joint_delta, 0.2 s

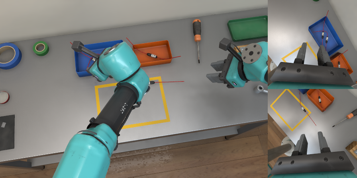R joints 1 31 88 18 42 110, 695 -263 190, 35 50 -79, 82 -58 -1, 34. L joints -20 50 81 -62 59 -78, 789 113 177, 38 41 -83, 73 -68 0, 34. Camera 422 49 910, 34 -6 -94, -17 -99 0

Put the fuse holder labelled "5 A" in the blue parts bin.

R500500500500499500500 L500498502503501499500
